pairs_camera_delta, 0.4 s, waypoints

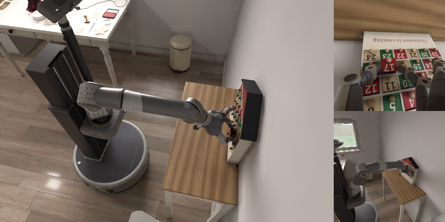R 296 96 1010, 73 35 58, 8 -90 44, 42, tips 0 -34 176, 30 113 166, 0 31 178, -30 112 166. Base. Camera 1050, -1 -58 -81

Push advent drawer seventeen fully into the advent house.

position x=+7 y=+0 z=+0 rotation rx=+0.0 ry=+0.6 rz=+0.8 grip=-15 thumb thumb_x=+0 thumb_y=+3 thumb_z=-1 index index_x=+0 index_y=+1 index_z=-1 middle middle_x=+0 middle_y=-3 middle_z=+0 ring ring_x=+0 ring_y=+1 ring_z=-1 | base forward=+0 left=+0 turn_left=+0.0
